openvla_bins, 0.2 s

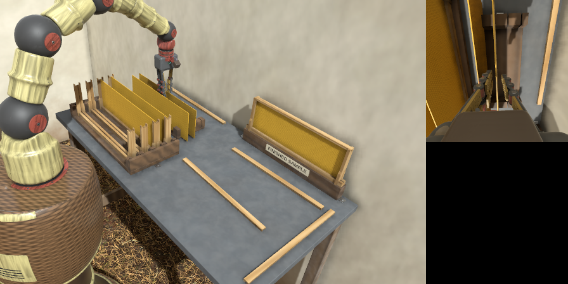R -214 -227 1598, -9 81 58, 74 -34 58, 23. Base. Camera 895, 8 -81 -58

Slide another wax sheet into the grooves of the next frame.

128 128 128 127 129 127 0 128 128 128
